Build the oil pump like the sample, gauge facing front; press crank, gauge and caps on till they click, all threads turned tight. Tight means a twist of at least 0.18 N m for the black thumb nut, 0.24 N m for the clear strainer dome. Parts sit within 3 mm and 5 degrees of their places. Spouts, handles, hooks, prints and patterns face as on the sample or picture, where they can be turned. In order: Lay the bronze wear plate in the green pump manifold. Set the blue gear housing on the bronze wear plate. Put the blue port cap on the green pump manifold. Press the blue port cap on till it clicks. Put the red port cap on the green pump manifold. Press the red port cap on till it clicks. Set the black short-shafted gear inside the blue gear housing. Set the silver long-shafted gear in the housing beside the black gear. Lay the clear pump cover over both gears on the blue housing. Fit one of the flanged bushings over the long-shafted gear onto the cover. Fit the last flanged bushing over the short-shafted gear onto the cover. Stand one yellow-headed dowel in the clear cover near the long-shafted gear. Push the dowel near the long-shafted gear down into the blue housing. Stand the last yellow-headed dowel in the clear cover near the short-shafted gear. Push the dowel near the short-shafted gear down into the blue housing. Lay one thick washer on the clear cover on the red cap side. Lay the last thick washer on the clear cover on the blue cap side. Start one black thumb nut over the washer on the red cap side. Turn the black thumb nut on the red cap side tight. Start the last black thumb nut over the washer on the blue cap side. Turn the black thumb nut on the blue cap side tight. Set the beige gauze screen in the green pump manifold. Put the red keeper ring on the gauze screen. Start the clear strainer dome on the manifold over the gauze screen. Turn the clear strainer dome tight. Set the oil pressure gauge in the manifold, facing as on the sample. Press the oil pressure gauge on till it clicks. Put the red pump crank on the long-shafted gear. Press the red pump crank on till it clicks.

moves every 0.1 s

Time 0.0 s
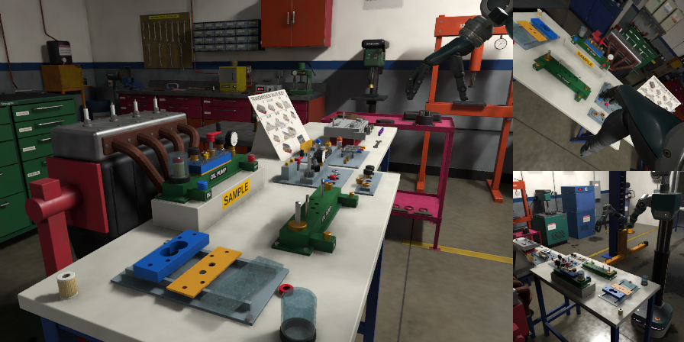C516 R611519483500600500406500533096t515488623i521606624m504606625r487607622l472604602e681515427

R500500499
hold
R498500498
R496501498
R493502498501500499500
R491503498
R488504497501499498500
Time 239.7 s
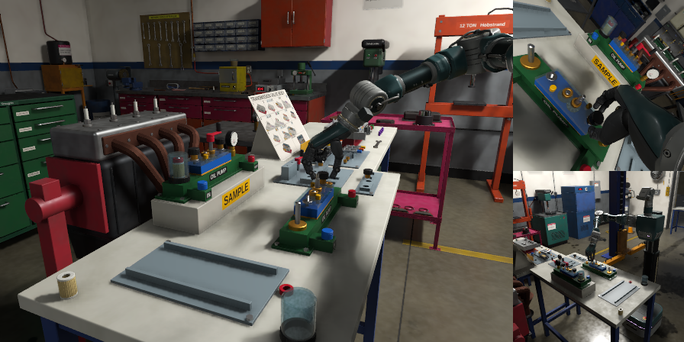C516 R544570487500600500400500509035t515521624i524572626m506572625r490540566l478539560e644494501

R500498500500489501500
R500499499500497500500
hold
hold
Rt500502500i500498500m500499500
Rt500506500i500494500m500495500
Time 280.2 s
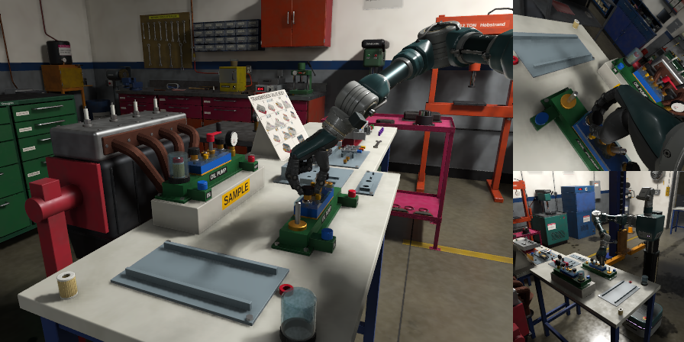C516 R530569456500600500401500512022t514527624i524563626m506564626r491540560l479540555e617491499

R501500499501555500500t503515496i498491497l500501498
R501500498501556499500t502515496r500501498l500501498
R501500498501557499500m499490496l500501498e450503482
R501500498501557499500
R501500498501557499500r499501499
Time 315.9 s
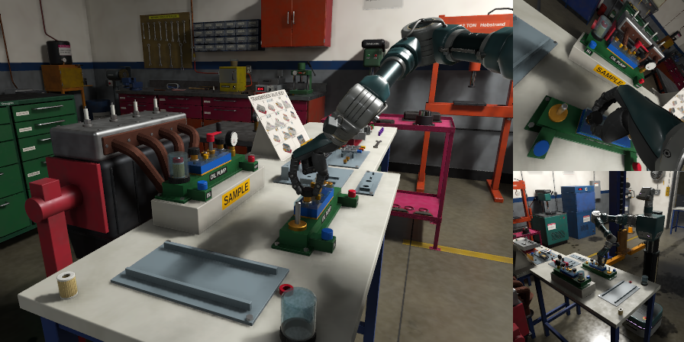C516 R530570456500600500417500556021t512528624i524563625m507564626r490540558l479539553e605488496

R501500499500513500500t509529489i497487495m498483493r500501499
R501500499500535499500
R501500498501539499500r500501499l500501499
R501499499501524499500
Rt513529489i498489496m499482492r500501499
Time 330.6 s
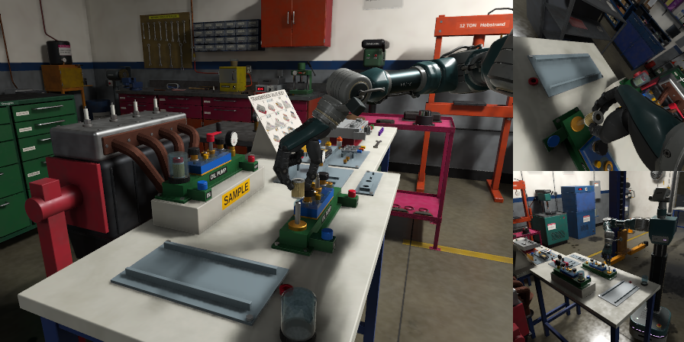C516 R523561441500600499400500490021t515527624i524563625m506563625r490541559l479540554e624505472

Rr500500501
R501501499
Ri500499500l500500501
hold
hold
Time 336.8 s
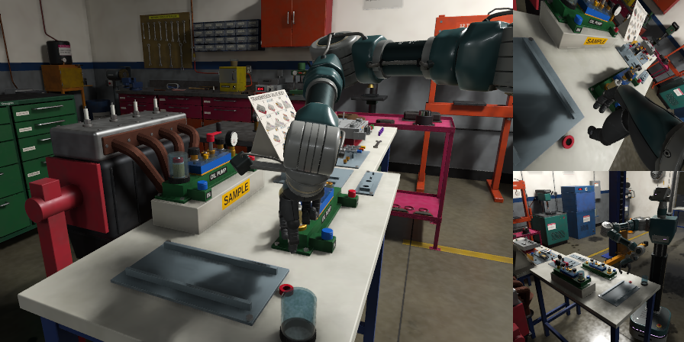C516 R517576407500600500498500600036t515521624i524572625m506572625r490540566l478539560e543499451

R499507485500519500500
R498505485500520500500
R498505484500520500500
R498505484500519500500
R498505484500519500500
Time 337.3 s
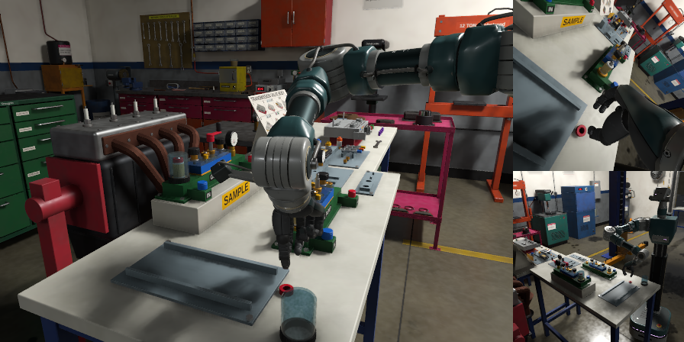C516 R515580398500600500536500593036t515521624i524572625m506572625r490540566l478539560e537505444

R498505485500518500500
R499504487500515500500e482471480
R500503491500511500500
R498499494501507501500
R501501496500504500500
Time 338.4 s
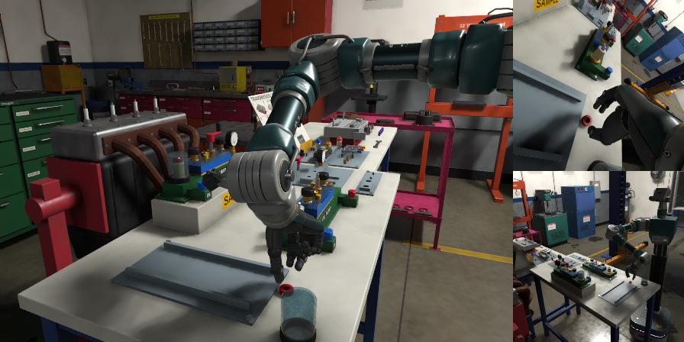C516 R514585394500600500556500583035t515522624i524572625m506571625r490540566l478539560e531501436

R500519500
R500517499
R500513499
R501508499
R501504499
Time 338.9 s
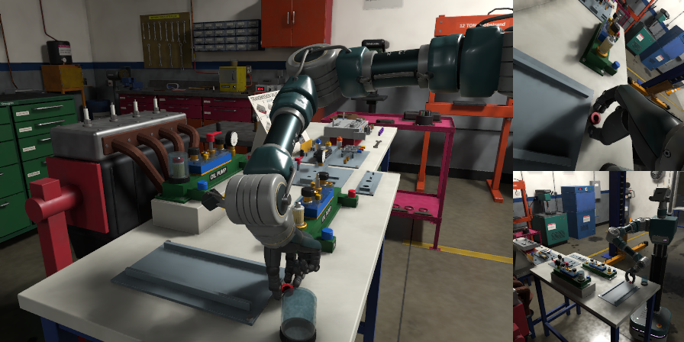C516 R514592394500600500556500583034t515522624i524571625m506571625r490540566l478539560e530506435

hold
hold
Rm500501500
hold
hold
R501500499i500501500
R501499499
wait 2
Rt500505500i500496500m500495500
hold
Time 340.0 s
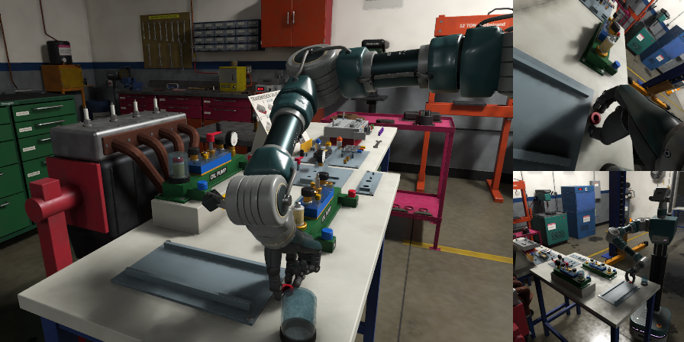C516 R514592394500600499556500583030t515524624i524570625m506569625r490540566l478539560e530506435

Ri500495500m500495500
Rt500504500i500495500m500495500
Ri500496500m500495500
Rt500504500i500495500m500495500
Rt500499500i500495500m500500499
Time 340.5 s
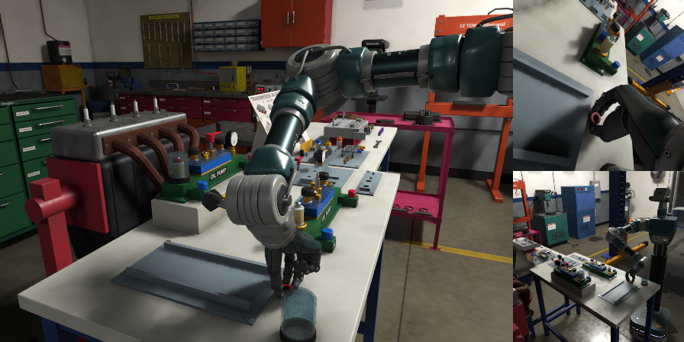C516 R514592394500600499556500583020t515528625i524563625m506563626r490540566l478539560e530506435

Ri500495500
Rt500504499i499499500m500497499
Rt500507498r500500497l501500498
R501495499m500496500
R501488499500498500500t500506499i500499499r500500497l501500497
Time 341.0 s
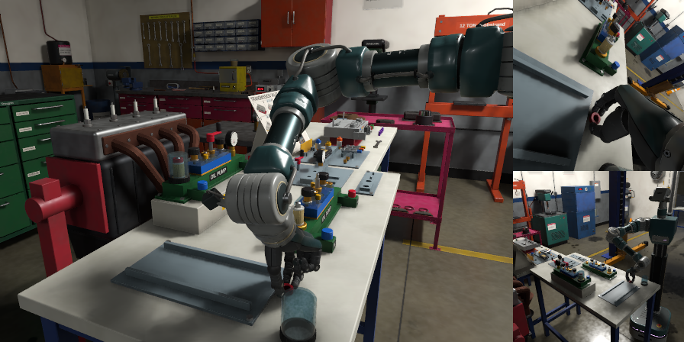C516 R514591394500600499556501583020t515529624i523563626m506563626r490540564l479539558e530505435

R502478506500493500500r500500497
R504470517500488500500t500504500i500498499l500500498
R506468530500484500500
R509471541500482500500
R510475548501482500500e536474537
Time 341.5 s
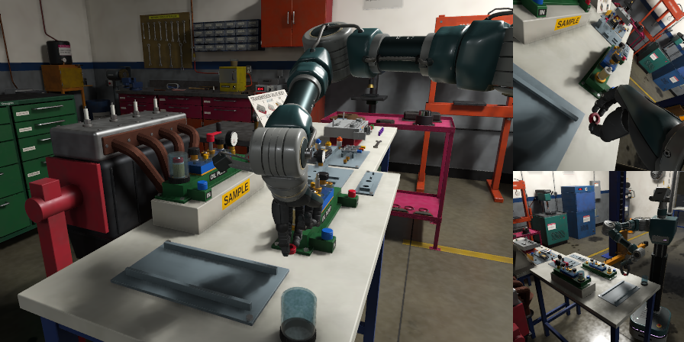C516 R516577408500600499533501594020t515528625i524563625m506563626r490540561l479540556e539495446

R511477549501482500500t500506498m500496498r500501499l500501499
R510477548501482500500
R510477548500482500500r500501499
R510479545500484500500
R509483539501486500500
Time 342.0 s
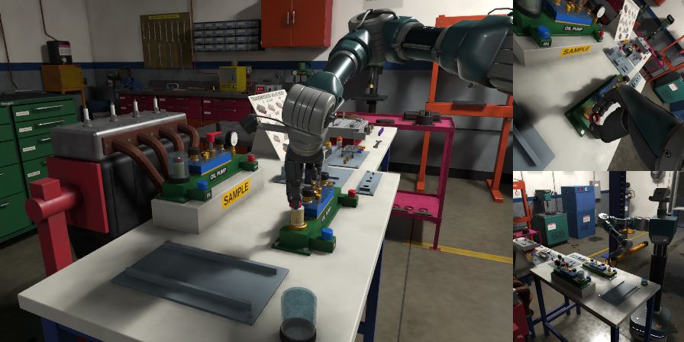C516 R521567431500600499505501600019t515528624i524563625m506563625r490541560l478541555e565486465

R506490528501488500500
R504499516501490500500
R502505507501493500500
R501505502e507510503
R501503500
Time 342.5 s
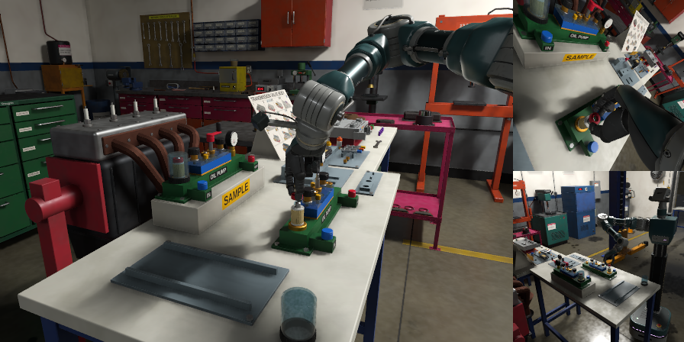C516 R522566440500600500490500599019t515528624i524563625m506563625r490541560l478541555e578488471

hold
hold
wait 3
R501502498
R502504497
R502505498
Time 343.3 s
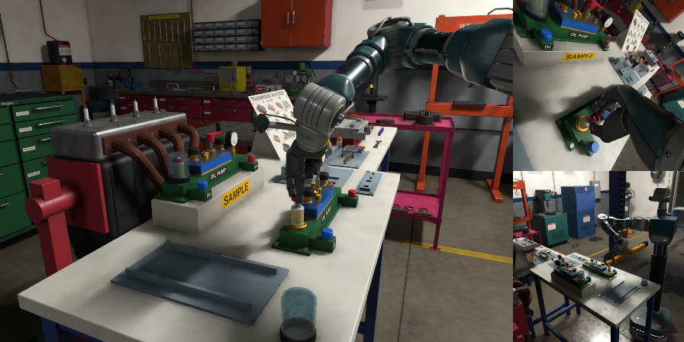C516 R523567440500600500490500600019t515528624i524563625m506563625r490541560l478541555e577490471

R501505498
R501506499
R501506499
R501505499
R500503499
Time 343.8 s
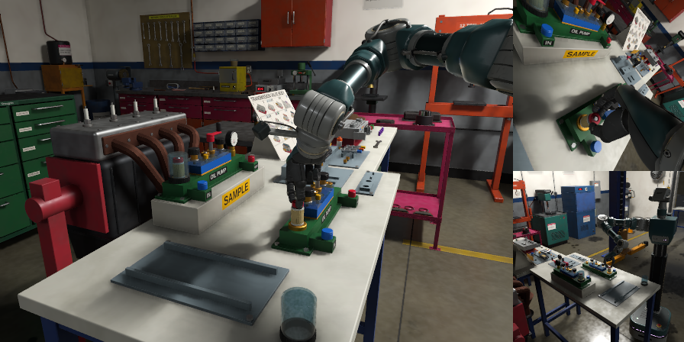C516 R523570440500600500490500600019t515528624i524563625m506562625r490541560l478541555e577491471

hold
hold
R501500499
hold
Rt500504500i500499500m500497499
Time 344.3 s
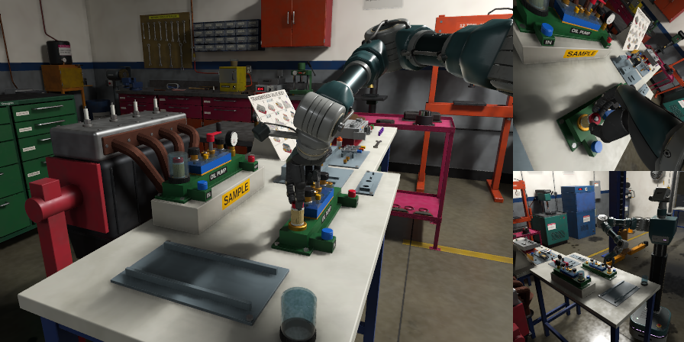C516 R523571440500600500490500600019t515528624i524562625m506562625r490541560l478541555e576491470

Rt500501500i500499500m500499500
R501499498t500499500i500501500m500501500
Ri500502500m500502500
R501499499t500498500i500503500m500502500
R501498499t500498500i500503500m500503500
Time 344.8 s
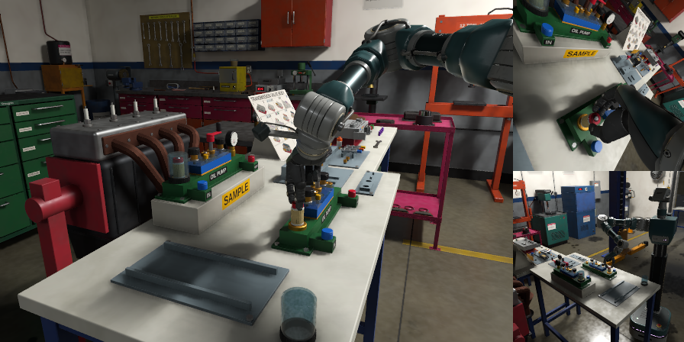C516 R523571440500600500490500600023t515526624i524564625m506564625r490541560l478541555e576491470

R501497499t500495500i500507500m500507500r500500501l500500501
R500491499t500490500i500511500m500512500r500500502l500500502
R500485496500499501500t500485500i500516500m500516500
R499483483500497501500t500487500i500514500m500514500r500500502l500500502
R498487467500494500500r500500502
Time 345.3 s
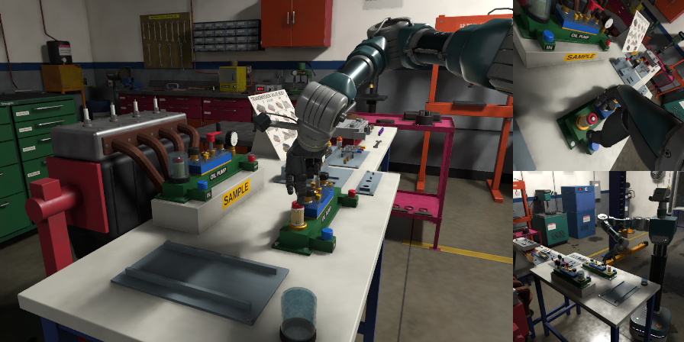C516 R523566438499600500488500599054t515512625i524581625m506581625r490541562l478540557e577489470

R496493454500493499500r500500502
R496499448500493500500r500500502l500500501e456493480
R496502446500494500500e451494473
R496502446500494500500r500499501
R496502446500493500500r500499501l501499501
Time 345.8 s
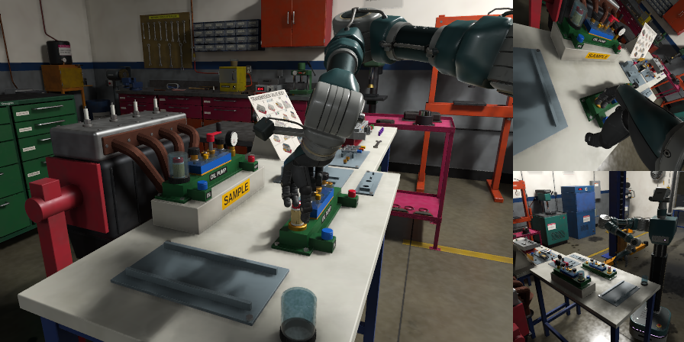C516 R520565412500600500477500597061t515509624i524584625m506585625r490541565l478540558e553486458

R496501446499493500500
R496502445499493500500e458495456
R496502445499493500500e461489451
R496501446500493500500e465491448
R497501447500494500500e471489449
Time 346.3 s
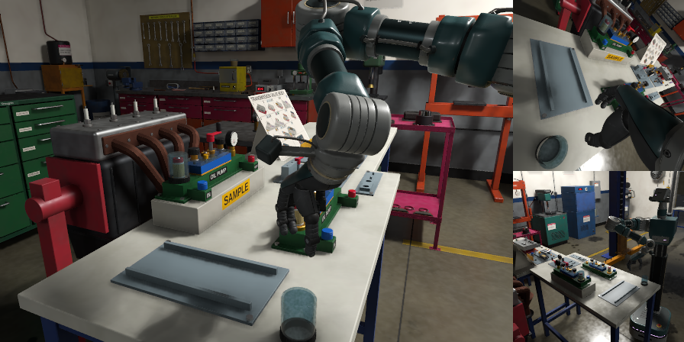C516 R518566384500600500465500594061t515509624i524584625m506585625r490540566l479540559e531484433

R497503454500494500500e478492453
R497505463500495500500e484500464
R498507475499496500500e490506479
R500509486499497500500e494506488
R501508495e498506495
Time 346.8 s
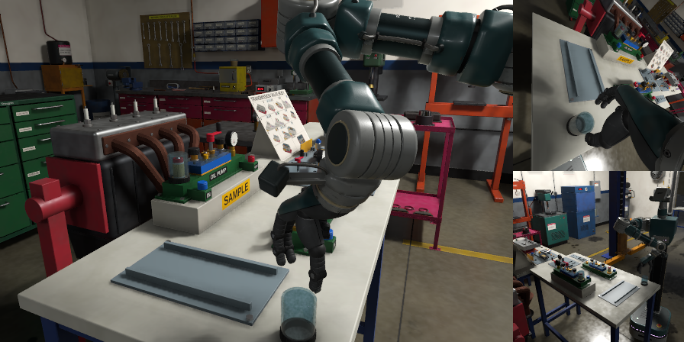C516 R516569368500600500457500590061t515509624i524584625m506585625r490540566l479539559e523483416

R501505498
hold
hold
hold
R501506499
R501513498
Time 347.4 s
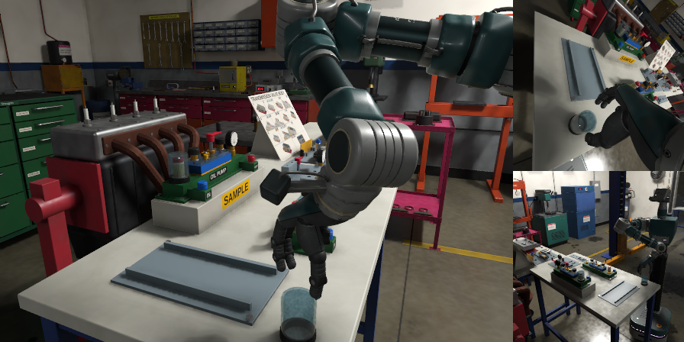C516 R516571367500600499457500590061t515509624i524584625m506585625r490540566l479539559e522485415

R500519497
R500520497
R501518498
R502513499
R501508499
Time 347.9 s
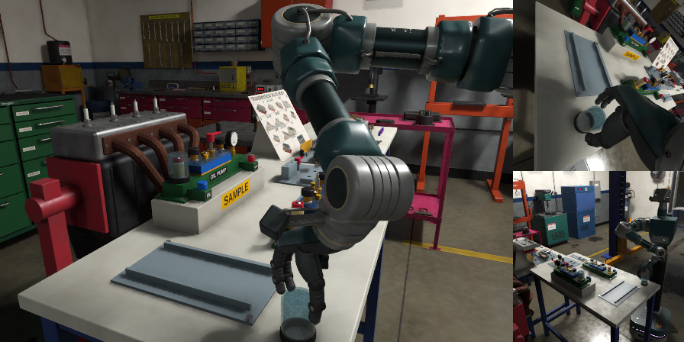C516 R516580367500600500457500590061t515509624i524584625m506585625r490540566l479539559e521491413

R501504499
hold
R501500499
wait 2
Rt500505500i500495500m500495500
hold
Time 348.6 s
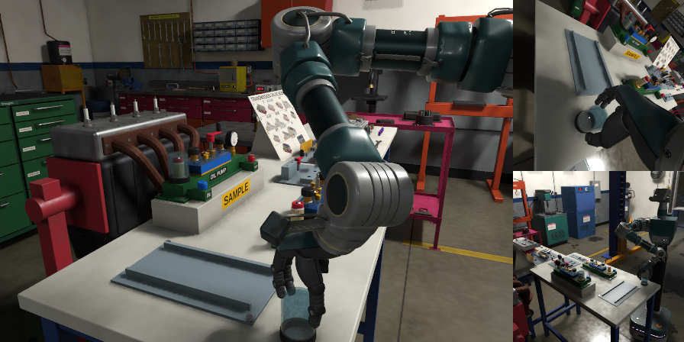C516 R516581367500600499457500590057t515511625i524582625m506582625r490540566l479539559e521492413

Ri500495500m500495500
Rt500504500i500495500m500495500
Rt500504500i500495500m500495500
Rt500504500i500495500m500495500
Rt500499500i500499500m500495500
Rt500506499i500498499m500498499
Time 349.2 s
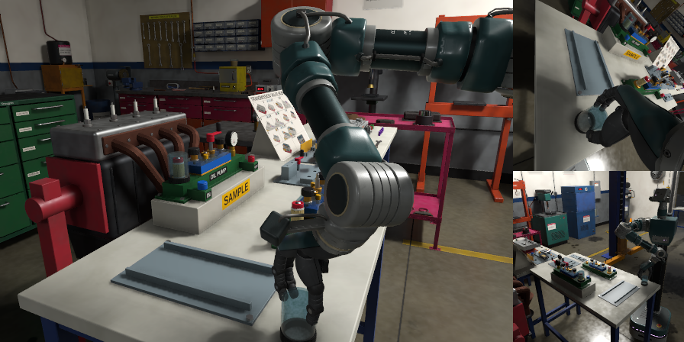C516 R516581367500600499457500590047t515514625i524576625m506575626r490540566l479540559e521492413

Rt501513498i499495499m500496498r500500497l500500498
Rt501520497i499492499m500494498
R501495499501499500500t501517497m500493498r500500497l501500497
R501488499501497500500t501518497i499490499m500491498r500500497
R499482508500492500500t501517497r500500497l501501498
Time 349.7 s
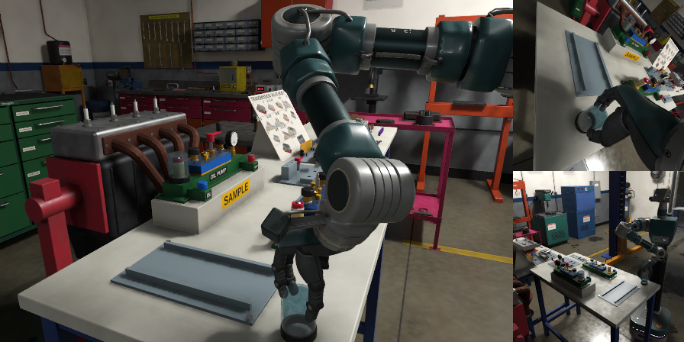C516 R516579367500600500455500589044t515517624i524576625m506576625r490540562l479540556e521491413

R496480525500486500500r500500497l500500498
R494480540500482500500r500500497l500500498
R493482546500481500500
R493483548500481500500r500501497l500501498
R494483547500481501500e552491566
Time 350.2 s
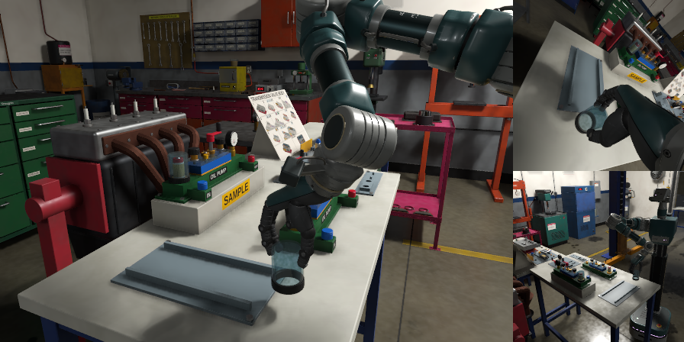C516 R513570386500600500431500572044t515517624i524575626m506575625r491540558l479540553e535478437

R496482546500480501500e564509571
R498483546500480500500r499501499l500501499e575522569
R501482546500480500500e585529560
R504482546501481500500e590530549
R508481545501481501500r500502499l500500499e591527534
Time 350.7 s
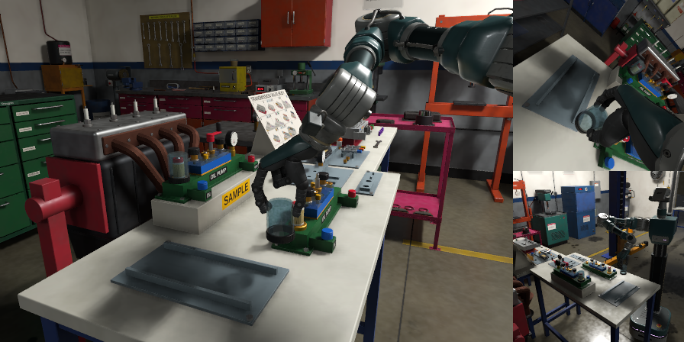C516 R512561411500600499410501543044t515517624i524575626m506575625r490541557l478542552e574487469

R512480544501480501500
R516479543500480500500
R519479543500480500500
R518485539500480500500
R516495532501481500500
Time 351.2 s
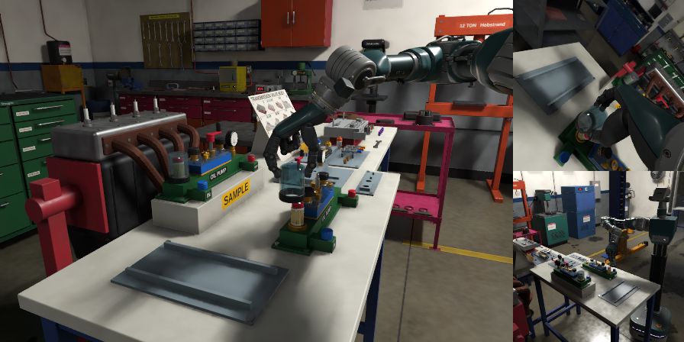C516 R520551433500600500400500509044t515517624i524575626m506575625r490543556l478541551e615501474

R511503522501484500500e531520492
R506509511501488500500
R502510503500493500500
R501508500500496500500
R501504499
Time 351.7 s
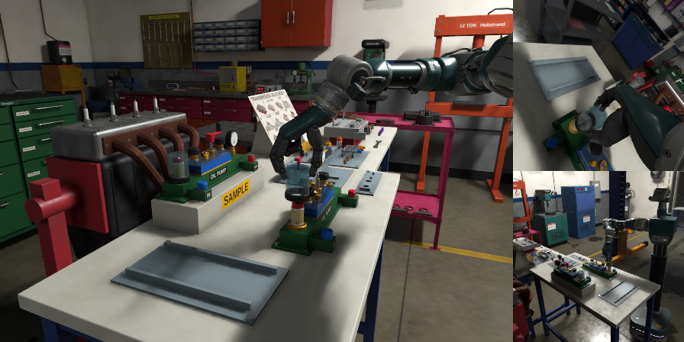C516 R523554440500600500400500491044t515517624i524575626m506575625r490543556l478541551e624506472

hold
hold
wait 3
R502501498
R503503498
R503505498
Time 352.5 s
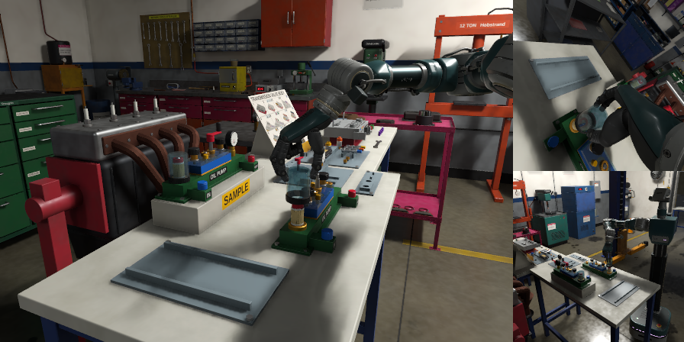C516 R523556440500600500400500490044t515517624i524575626m506575625r490543556l478541551e624507472

R502505498
R501508498
R500512498
R500516499
R501519499
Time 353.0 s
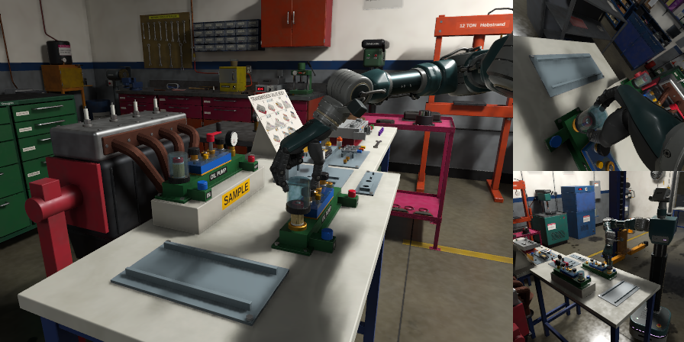C516 R523562440500600500400500490044t515517624i524575626m506575625r490543556l478541551e624506472

R501519499e497494501
R501516499e495492501
R501512499
R500508499500500500500
R501505498
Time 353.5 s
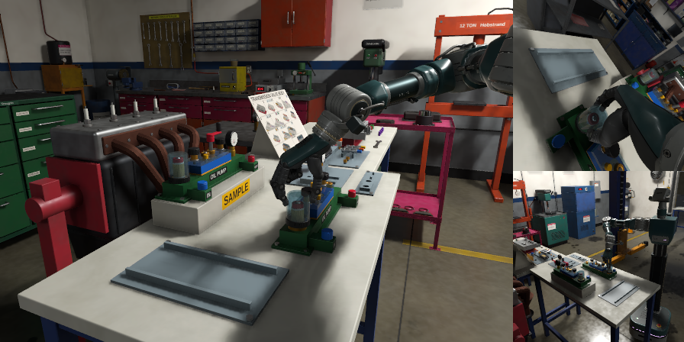C516 R523569440500600500400500490044t515517624i524575626m506575625r490543556l478541551e622503472

R501504498
hold
R501500498
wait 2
R501501498
R501502498
hold
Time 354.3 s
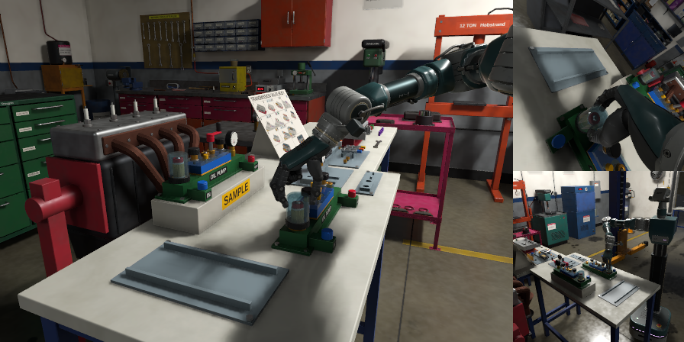C516 R523570440500600500400500490044t514517624i524575626m506575625r490543556l478541551e622503473

hold
R501502498500510499500
R502502498500520499500
R502502498501531499500
R502502499501539499500
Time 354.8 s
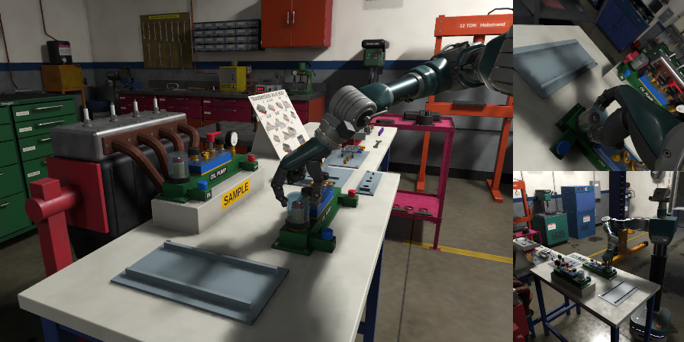C516 R523570440500600500402500522044t513517624i524575625m506576625r490543556l478541551e619503473

R502502499501545500500t504517497i499490498
R502502498500551500500
R502502498500555500500
R502502498501557499500
R502502498501557499500
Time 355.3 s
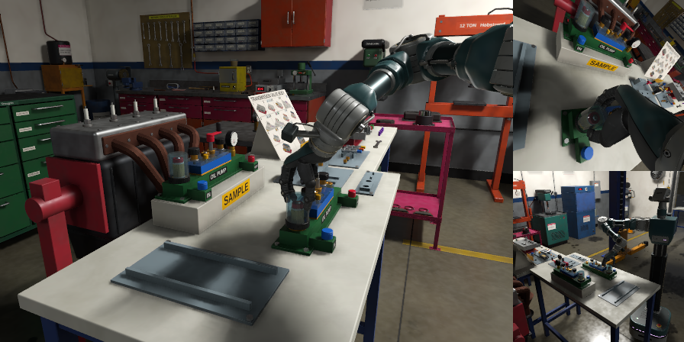C516 R523570440499600500460500591044t515517624i524575625m506575625r490543556l478541551e592498474

R502502498501557499500
R502502498501556499500
R502502498501556499500
R502502498500557499500
R502501498500557499500
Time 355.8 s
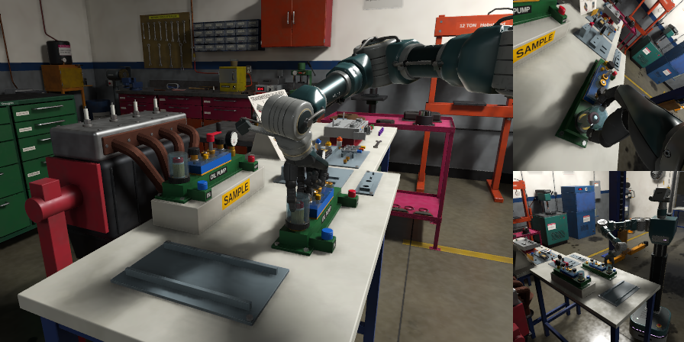C516 R524571440499600500547500588044t516516624i524575625m506575625r490543556l478541551e570500469

R502502497500556499500
R502502497500556499500
R502501498500557500500
R501501498500557500500
R501502498500557500500
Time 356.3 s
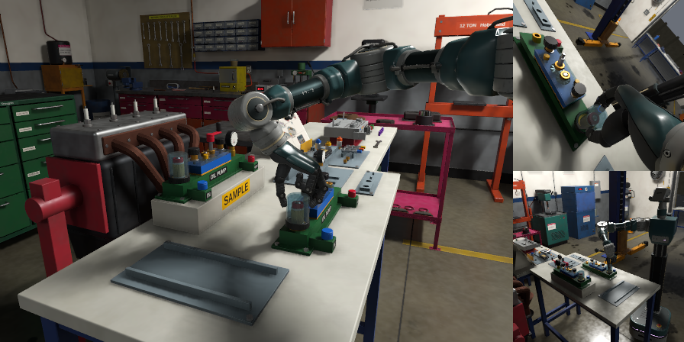C516 R524571440500600500600500498044t516516624i524575625m507574625r490543556l478541551e568504468

R501501498500557500500
R501501498500556500500
R501501498500556499500
R502501498500557500500t500518498i499491499m499494499
R502501498500557500500
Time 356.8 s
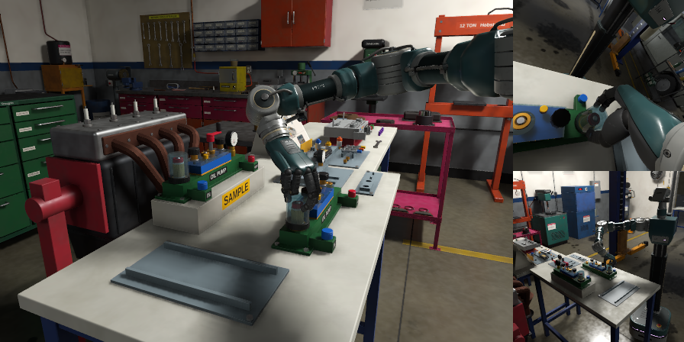C516 R523571440500600501552501415044t515515624i524574625m506574625r490543556l478541551e582505472

R502501498500557500500
R501502499500556500500
R501502499500556501500t504520497i499493499
R501502499500557501500e549489501
R501502499500555500500
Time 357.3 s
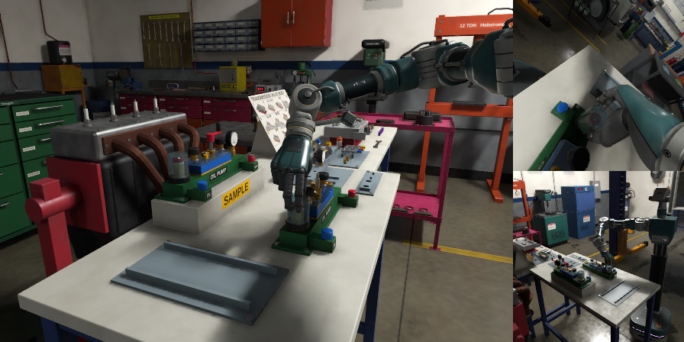C516 R523571440500600501456501410044t514515624i524574625m506574625r490543556l478541551e605502475

R501502499499550500500e537495496
R502502499500544501500
R502501499500530501500
hold
R501502498
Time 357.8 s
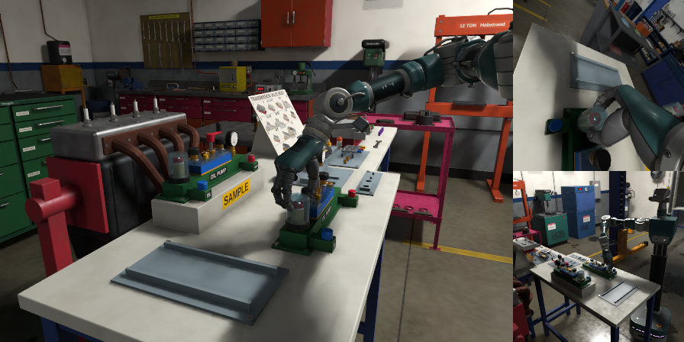C516 R523571440500600500417500444044t514516624i524575626m506575625r490543556l478541551e618499474

hold
Rt503516497i499492498
Rt501507499i500497499m500497499
R502502498500498499500t500499500i500501500m500501500
R502502498500495499500t500499500
R502501498500492500500t500498500i500502500m500502500
R501501498500484500500t500498500i500502500m500503500
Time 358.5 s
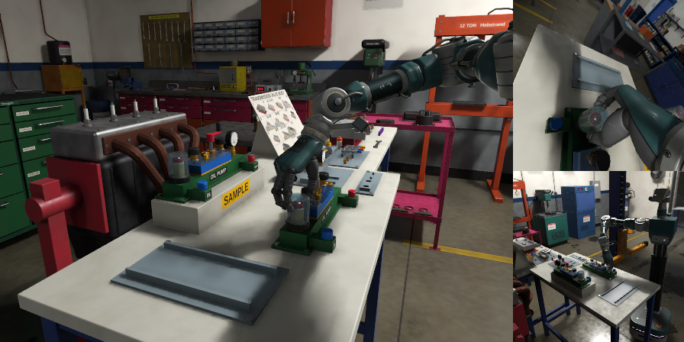C516 R523571440500600500421500439048t514514624i524576625m505576625r490543556l478541551e617500474

R501500498500474500500t500496500i500505500m500505500
R500499498500462500500t501496500i500506500m500506500r500499502l500499501
R501499498500452500500t501498500m501504500r500498506l501498505
R500499498499446500500r500498504
R501499498499445500500r500499507
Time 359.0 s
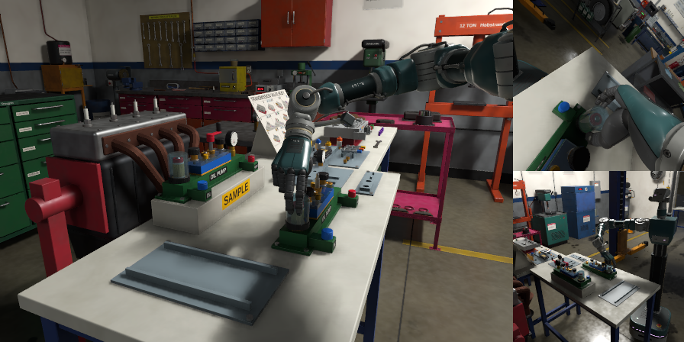C516 R524572440500600500479500402058t515510624i524583625m506583625r490541560l479540555e602503475

R501499498500445500500r500499505l501499503
R502499498500445500500e453506494
R501499499500445500500r500500502l500500502
R501499500501445500500l500500502
R502500500501445500500
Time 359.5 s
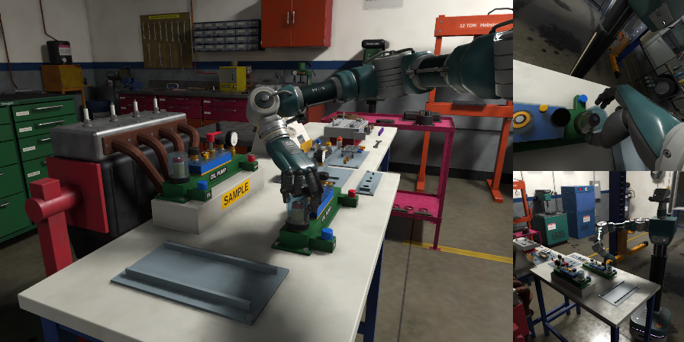C516 R524571439500600499570500428058t515510624i524583625m506583625r490540566l479539558e580507472

R502499500501445500500
R501499499501445500500e474496491
R500499499501445500500e476482492
R500499499501445500500
R501499500500445500500
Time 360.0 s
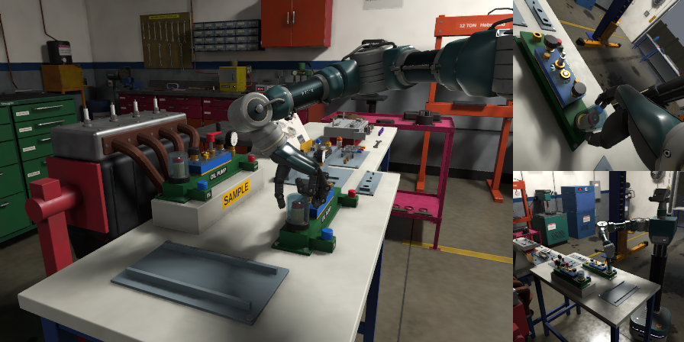C516 R524571439500600500598500519058t515510624i524583625m506583625r490541566l479539559e567503467

R502500500500446500500
R501499500500446500500
R501499500500445500500
R501499499500445500500
R501500499500446500500
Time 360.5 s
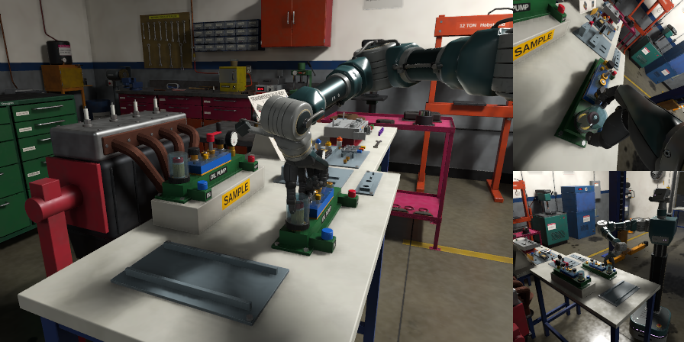C516 R524571440500600500538500592058t515510624i524583625m506583625r490541566l479539559e571501469

R500499499500446500500
R500499500500446500500
R500499500499445500500
R500500499499445500500
R500499499499445501500
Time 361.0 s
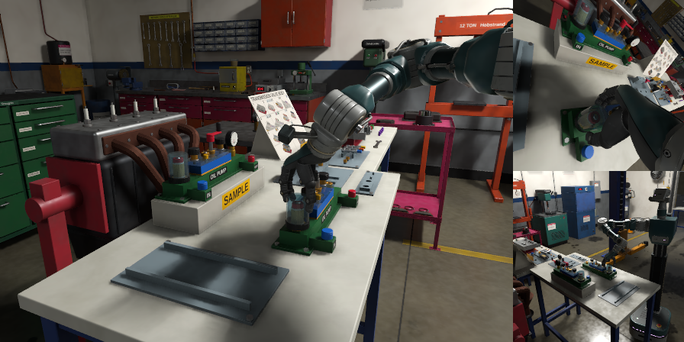C516 R524571440501600500444501583058t515510624i524583625m506583625r490541566l479539559e595501475

R501499499499447501500
R500499499499449501500
R500500499499453501500
R500499500499458501500
R500499500499462501500
